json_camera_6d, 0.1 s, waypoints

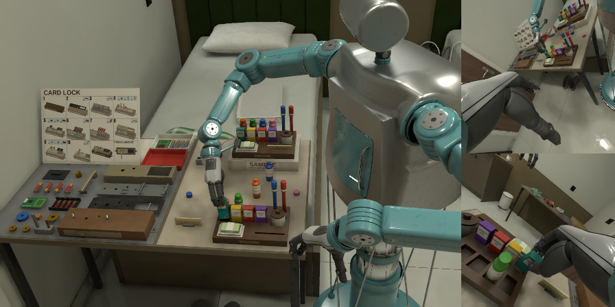R -32 148 1514, 19 91 36, -15 39 -91, 15, tips 15 32 124, 24 62 125, 6 61 126. L 198 247 1060, 9 83 56, 72 33 -61, 96, tips 15 12 123, 21 -106 124, 4 -106 125. Base. Camera 1854, -9 -83 -55
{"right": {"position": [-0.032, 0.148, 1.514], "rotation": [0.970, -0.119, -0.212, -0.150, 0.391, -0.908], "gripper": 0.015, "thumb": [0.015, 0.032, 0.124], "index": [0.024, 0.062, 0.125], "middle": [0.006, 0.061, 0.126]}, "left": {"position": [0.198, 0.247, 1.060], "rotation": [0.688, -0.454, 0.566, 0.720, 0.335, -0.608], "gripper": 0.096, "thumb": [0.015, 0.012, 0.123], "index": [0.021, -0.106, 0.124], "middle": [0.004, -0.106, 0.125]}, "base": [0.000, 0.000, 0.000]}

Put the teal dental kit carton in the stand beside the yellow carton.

{"right": {"position": [-0.032, 0.152, 1.516], "rotation": [0.972, -0.110, -0.206, -0.148, 0.392, -0.908], "gripper": 0.001, "thumb": [0.015, 0.038, 0.123], "index": [0.024, 0.060, 0.125], "middle": [0.006, 0.058, 0.125]}, "left": {"position": [0.197, 0.246, 1.060], "rotation": [0.683, -0.457, 0.570, 0.725, 0.330, -0.604], "gripper": 0.096, "thumb": [0.015, 0.012, 0.123], "index": [0.021, -0.106, 0.124], "middle": [0.004, -0.106, 0.125]}, "base": [0.000, 0.000, 0.000]}
